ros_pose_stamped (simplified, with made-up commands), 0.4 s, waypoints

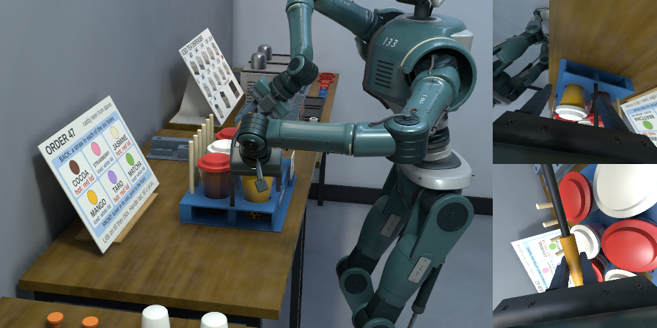R 489 58 215, 69 -17 -71, -68 19 -71, 21. L 471 301 147, -11 -56 -82, 98 -18 -1, 83. Base. Camera 607 1695 769, -7 -92 -38, -100 7 1
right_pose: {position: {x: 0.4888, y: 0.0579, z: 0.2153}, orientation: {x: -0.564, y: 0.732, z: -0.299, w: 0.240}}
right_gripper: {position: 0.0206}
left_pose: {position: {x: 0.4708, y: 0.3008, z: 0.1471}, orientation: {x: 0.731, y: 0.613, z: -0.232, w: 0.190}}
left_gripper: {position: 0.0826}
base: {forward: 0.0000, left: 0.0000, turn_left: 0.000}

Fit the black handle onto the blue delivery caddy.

right_pose: {position: {x: 0.4881, y: 0.0584, z: 0.2067}, orientation: {x: -0.563, y: 0.732, z: -0.299, w: 0.240}}
right_gripper: {position: 0.0001}
left_pose: {position: {x: 0.4709, y: 0.3010, z: 0.1466}, orientation: {x: 0.731, y: 0.613, z: -0.232, w: 0.190}}
base: {forward: 0.0000, left: 0.0001, turn_left: 0.000}
